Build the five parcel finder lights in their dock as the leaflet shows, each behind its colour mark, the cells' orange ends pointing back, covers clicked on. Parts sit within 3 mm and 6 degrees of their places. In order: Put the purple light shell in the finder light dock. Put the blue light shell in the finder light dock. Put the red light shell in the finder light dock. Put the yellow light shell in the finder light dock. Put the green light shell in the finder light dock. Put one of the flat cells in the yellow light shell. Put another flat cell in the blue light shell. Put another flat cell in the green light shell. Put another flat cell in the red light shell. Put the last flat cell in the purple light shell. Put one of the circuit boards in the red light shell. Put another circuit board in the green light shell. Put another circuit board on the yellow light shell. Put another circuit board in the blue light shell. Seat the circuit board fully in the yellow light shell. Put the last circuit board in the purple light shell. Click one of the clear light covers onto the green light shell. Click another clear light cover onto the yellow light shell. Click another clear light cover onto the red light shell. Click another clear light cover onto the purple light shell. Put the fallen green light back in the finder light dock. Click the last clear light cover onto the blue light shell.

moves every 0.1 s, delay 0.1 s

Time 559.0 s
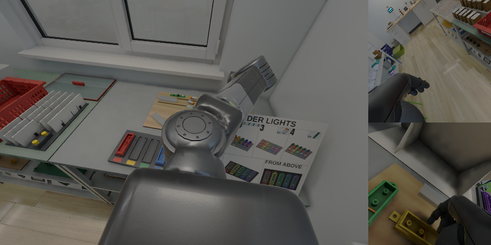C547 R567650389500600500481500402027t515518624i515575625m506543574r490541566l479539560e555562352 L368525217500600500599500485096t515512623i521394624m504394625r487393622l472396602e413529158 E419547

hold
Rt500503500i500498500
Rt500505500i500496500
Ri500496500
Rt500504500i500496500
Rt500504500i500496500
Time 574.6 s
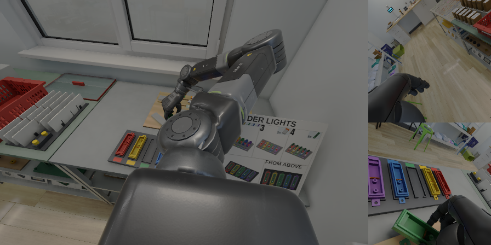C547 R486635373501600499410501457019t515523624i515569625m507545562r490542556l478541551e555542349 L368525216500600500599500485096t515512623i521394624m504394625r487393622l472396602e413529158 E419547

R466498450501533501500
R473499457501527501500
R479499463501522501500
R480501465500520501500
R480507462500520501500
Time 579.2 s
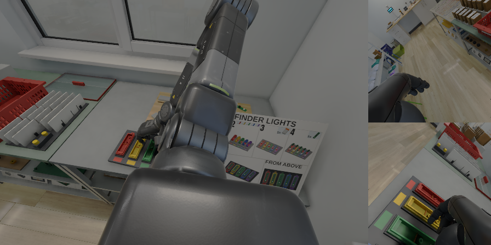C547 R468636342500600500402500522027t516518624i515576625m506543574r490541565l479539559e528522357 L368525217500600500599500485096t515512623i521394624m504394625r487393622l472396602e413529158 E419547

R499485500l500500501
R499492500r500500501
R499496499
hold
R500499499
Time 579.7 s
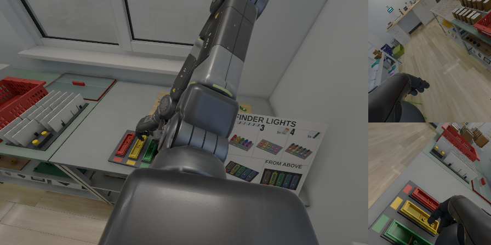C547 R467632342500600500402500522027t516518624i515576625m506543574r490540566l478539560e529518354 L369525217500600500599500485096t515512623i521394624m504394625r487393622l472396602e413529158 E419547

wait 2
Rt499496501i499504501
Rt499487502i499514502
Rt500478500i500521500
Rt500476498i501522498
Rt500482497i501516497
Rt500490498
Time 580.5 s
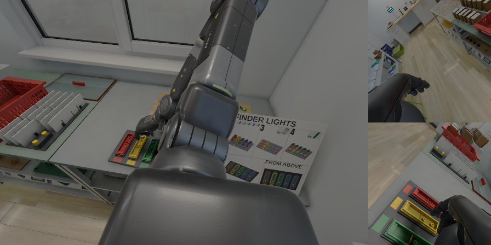C547 R467632342500600500402500522067t515491624i515603625m506543574r490540566l478539560e529518354 L369525217500600500599500485096t515512623i521394624m504394625r487393622l472396602e413529158 E419547

hold
hold
R499499513500501500500t500502501i500497501
R498499528500503500500t500508501i500492501
R499500543500504500500t500512501i500488501
R500502551500505500500t500514501i500489500
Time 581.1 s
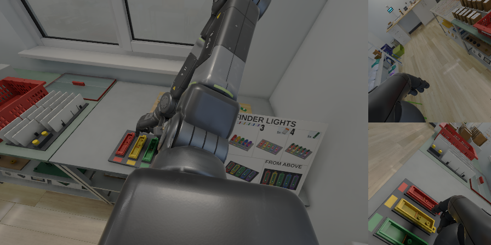C547 R467632350500600500403500524065t515491624i515598626m506543574r490540566l478539560e532518354 L369525217500600500599500485096t515512623i521394624m504394625r487393622l472396602e413529158 E419547

R504503559500506500500
R507504562500506500500i500492490
R512505562501506500500t500500497i500488482
R517506561501506499500t500504493i500490484
R523506560501507499500t501510486i500498493
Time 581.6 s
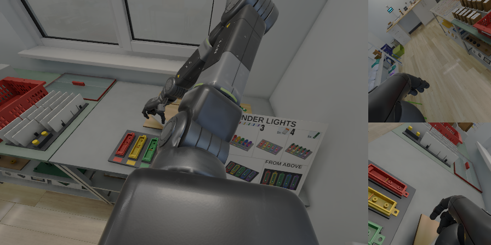C547 R471635381500600500406500534042t515504624i515579612m506543574r490540566l478539560e539527355 L368525217500600500599500485096t515512623i521394624m504394625r487393622l472396602e413529158 E419547

R527507557500507500500t500511484i500499498
R533506554500507500500t500507494i500498498e519530500
R537505551501507500500t499501505i501494497m500500498r500500498l501500498e516529500
R543504549501507500500t500499501i500500499m500501500r499500500l501500500
R546503545501506500500i500500501m500500501
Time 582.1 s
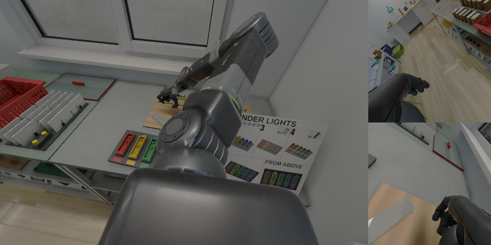C548 R487638410500600499411500545029t516515614i516575606m506543573r490540565l479539559e547541355 L369525217500600500599500485096t515512623i521394624m504394625r487393622l472396602e413529158 E419547

R549502542501506500500t500504495i500498500m500500499r500500499l500500499
R550503537501506499500t500501495i500501501m500500501r501500500l500500501
R546508530500506499500t500500499i500499500m500500499l500499500
R539514523500505500500t500499497i499503500m500500501r500500501l500500501
R523519514i500502500
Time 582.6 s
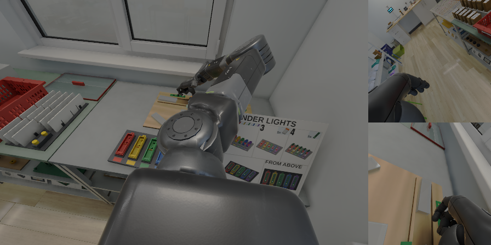C548 R512642429500600499416500554028t516516609i516575607m506544574r491540566l479539559e549553356 L368525216500600500599500485096t515512623i521394624m504394625r487393622l472396602e413529158 E419547

R511519506
R502512501501500499500e499515501
Re501506499
hold
hold
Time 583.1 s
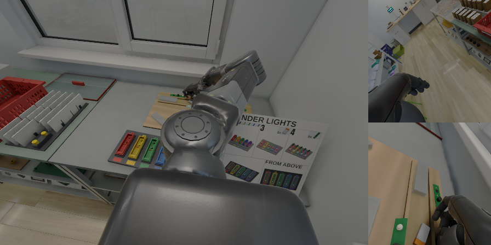C548 R517649432500600500417500555029t516517607i516577607m506544574r490540566l479539560e549559356 L368525216500600500599500485096t515512623i521394624m504394625r487393622l472396602e413529157 E419547

hold
hold
R499503500
R499507500
R499509499
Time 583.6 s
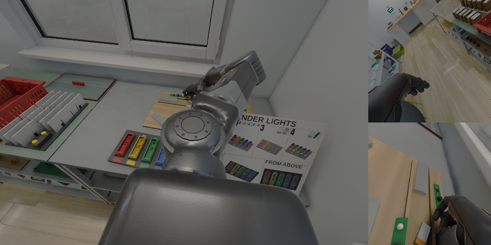C548 R517650432500600500417500555029t516517607i516577607m506544574r490540566l479539560e548561357 L368525216500600500599500485096t515512623i521394624m504394625r487393622l472396602e413529158 E419547

R499507499
R499505499
R499502499
hold
hold
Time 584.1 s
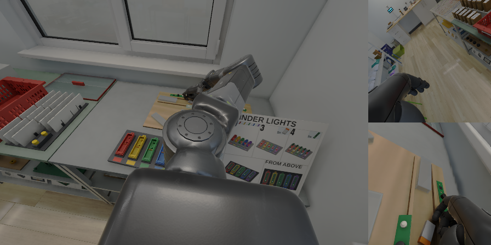C548 R517653432500600500417500555029t516517607i516577607m506544574r490540566l479539560e547563357 L369525216500600500599500485096t515512623i521394624m504394625r487393622l472396602e413529158 E419547

Rt501505500i501495500
hold
Ri500495500
Rt500503500i500495500
R499499499i500495500
Rt499498500i500499500
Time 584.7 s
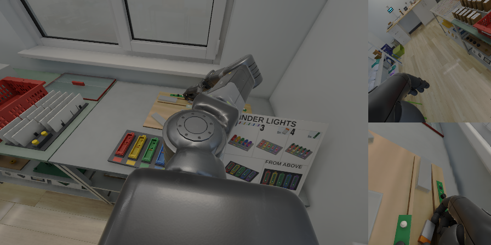C548 R517653432500600500417500555022t517521607i517571608m506544574r490540566l479539560e547563357 L368525216500600500599500485096t515512623i521394624m504394625r487393622l472396602e413529158 E419547

Rt500501499i501497499m500500498r500500499l500500498
Rt500503499m500500497r500500497
Rt501505499i501496499m500500497l501500497
Ri500495499m500500497r500500497
Rt500505498m500500497r500500497l501501498
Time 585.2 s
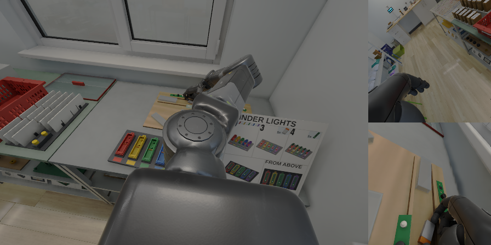C547 R517653432500600500417500555022t517521607i517571608m506544571r490540563l479539557e547563357 L368525216500600500599500485096t515512623i521394624m504394625r487393622l472396602e413529158 E419547

Rm500500497r500500497l500500498
Rm500500497r500500497l500500498
R499497499i501494498m500500497r500500497l500500498
R499486499
R498473497500499500500m500500497r500501498l500501498
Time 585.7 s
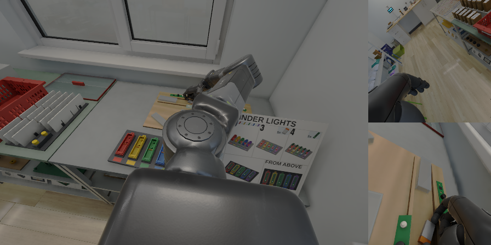C548 R517651432500600500417500555022t517521607i517571608m506544566r490540559l479540554e548561357 L369525216500600500599500485096t515512623i521394624m504394625r487393622l472396602e413529157 E419547

R489467484500492500500
R479468470500483500500
R469478457500475500500t500504499m500501498r499501499l500501498
R464489450500471500500e509490493
R462496448499469500500e505496496
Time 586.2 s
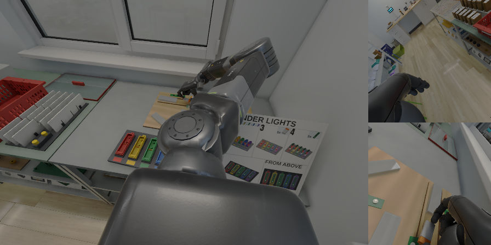C547 R506639416500600501404500527022t517521607i517571608m506545563r490541557l478541551e553549353 L368525216500600500599500485096t515512623i521394624m504394625r487393622l472396602e413529158 E419547

R461498446499467500500r500501499
R461499446499467500500
R461499446500468501500
R461499445499468500500e490500507
R461499446499468500500
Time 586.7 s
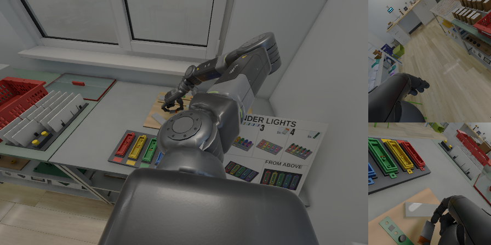C547 R486639389500600501405500470022t517521607i517571608m506545562r490542556l478542551e551547354 L368525216500600500599500485096t515512623i521394624m504394625r487393622l472396602e413529158 E419547

R461499446499468500500
R462499447500468500500
R462499446500468500500e475507515
R462499446499468500500e472513516
R461499446499468500500
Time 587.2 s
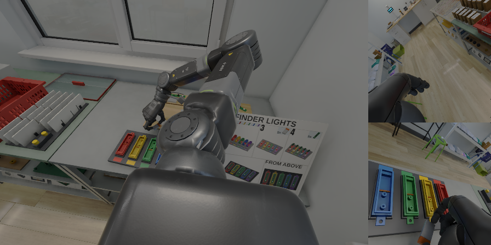C547 R467639362500600500437501423022t517521607i517571608m506545562r490542556l478542551e539549361 L369525217500600500599500485096t515512623i521394624m504394625r487393622l472396602e413529158 E419547

R462499448500469500500
R467501453500472500500
R472503460499477500500
R482510473499485500500
R492515487500493501500
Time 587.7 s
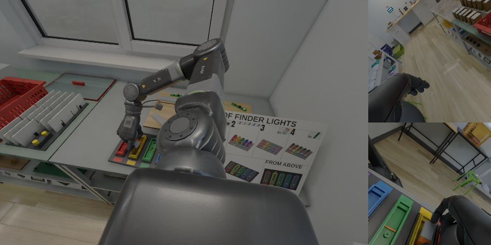C547 R451641340501600500477500403022t517521607i517571608m506545562r490542556l478542551e521557368 L369525217500600500599500485096t515512623i521394624m504394625r487393622l472396602e414529158 E419547

R499512496
R500504498
R500499499500500500500
hold
hold
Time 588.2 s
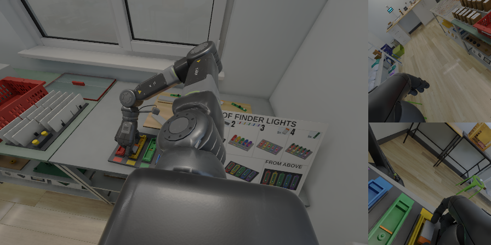C547 R450645339500600500479500402022t517521607i517571608m506545562r490542556l478542551e518558368 L369525217500600500599500485096t515512623i521394624m504394625r487393622l472396602e413529158 E419547

R500500499500499500500
R501502499
R501504499
R501505500
R500505499
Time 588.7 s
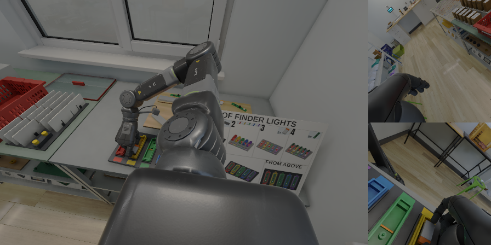C547 R451647339500600500479500402022t517521607i517571608m506545562r490542556l478542551e517559368 L369525217500600500599500485096t515512623i521394624m504394625r487393622l472396602e414529158 E419547

R500504499
R500503499
hold
hold
hold
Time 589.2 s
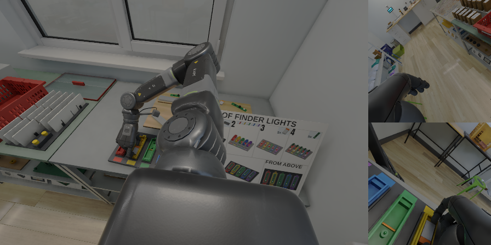C547 R451648339500600500479500402022t517521607i517571608m506545562r490542556l478542551e517559368 L369525217500600500599500485096t515512623i521394624m504394625r487393622l472396602e414529158 E419547

hold
hold
R501499499
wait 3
Rt500502499i500497499
Rt501500500i500499500
Rt500499500i500501500
Rt499498500i500502500
Rt499497500i500503500
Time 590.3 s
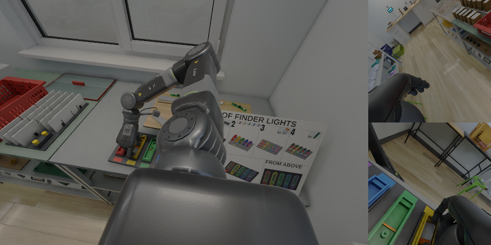C547 R451648339500600500479500402023t517520607i517572608m506545562r490542556l478542551e517559368 L369525217500600500599500485096t515512623i521394624m504394625r487393622l472396602e413529158 E419547

Rt500499500i500503500m500499505r500498503l500499501
hold
R500498498i499503500l500499501
R500491498t500497500i499506500m500500502r500500503l500500501
R500479498t499497500m500500504r500501503l501499505
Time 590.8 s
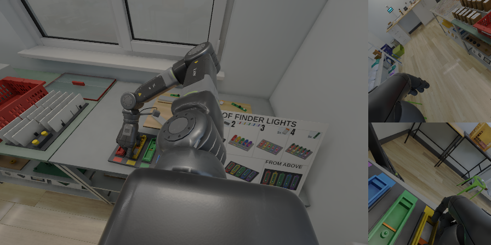C547 R451646339500600500479500402028t517517607i516577608m506544568r490540560l478540552e517559368 L369525217500600500599500485096t515512623i521394624m504394625r487393622l472396602e414529158 E419547

R506475508500496499500i500502500m500500505r500500504l501499504
R517479525500490497500m500500505r500500504
R527488540500484495500r500499503l500500502
R532495548499481494500m500500502r500500502
R535499551500480494500r500500502l500500502
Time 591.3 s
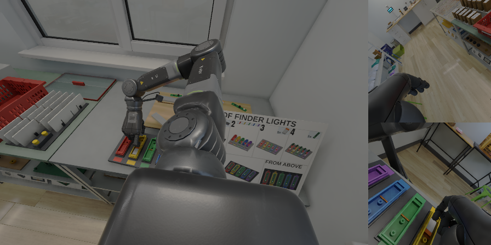C547 R460639353505600500499500400030t516516607i516578608m506544574r490540565l478539557e521556368 L369525217500600500599500485096t515512623i521394624m504394625r487393622l472396602e413529158 E419547

R536500551501479493500
R536499552502479493500l500500502
R536499552502479493500l501500501
R536500552502479493500l501500501
R536500552503478493500
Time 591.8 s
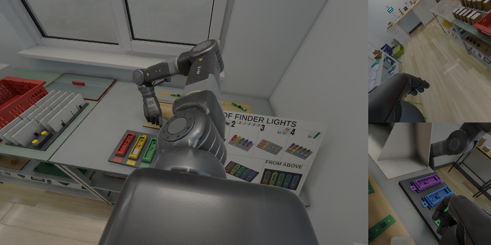C547 R479639380515599505534500406030t516516607i516578608m506544574r490540566l479539559e519557368 L369525217500600500599500485096t515512623i521394624m504394625r487393622l472396602e413529158 E419547

R536500552504478494500
R536500551504479494500
R537500551505479494500
R537499551505478494500
R537499551505478495500
